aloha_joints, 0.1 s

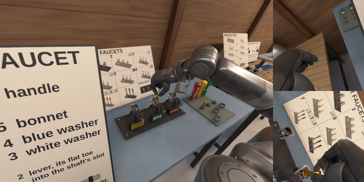R joints 89 110 -54 132 89 -71 7, 339 -445 151, 11 -27 -96, 97 23 5, 0, tips 15 38 124, 16 56 126, 7 44 68, -10 41 60, -22 40 54. L joints 113 69 -50 132 97 -110 61, 339 268 237, 0 0 -100, -100 0 0, 96, tips 15 12 123, 21 -106 124, 4 -106 125, -13 -107 122, -28 -104 102. Torso joints 197. Base. Head -45 29. Camera 128 -65 439, 55 -61 -57, -69 -71 10
[1.969, 1.205, -0.866, 2.300, 1.694, -1.911, 1.070, 1.00, 0.015, 0.012, 0.123, 0.021, -0.106, 0.124, 0.004, -0.106, 0.125, -0.013, -0.107, 0.122, -0.028, -0.104, 0.102, 1.554, 1.928, -0.943, 2.298, 1.553, -1.245, 0.119, 0.00, 0.015, 0.038, 0.124, 0.016, 0.056, 0.126, 0.007, 0.044, 0.068, -0.010, 0.041, 0.060, -0.022, 0.040, 0.054, 0.197, 0.000, 0.000, 0.000, -0.778, 0.504]

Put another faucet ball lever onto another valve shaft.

[1.969, 1.205, -0.866, 2.300, 1.694, -1.911, 1.071, 1.00, 0.015, 0.012, 0.123, 0.021, -0.106, 0.124, 0.004, -0.106, 0.125, -0.013, -0.107, 0.122, -0.028, -0.104, 0.102, 1.553, 1.937, -0.953, 2.296, 1.564, -1.227, 0.094, 0.00, 0.016, 0.042, 0.123, 0.016, 0.052, 0.124, 0.007, 0.044, 0.067, -0.010, 0.041, 0.060, -0.022, 0.040, 0.054, 0.197, 0.000, 0.000, 0.000, -0.776, 0.504]
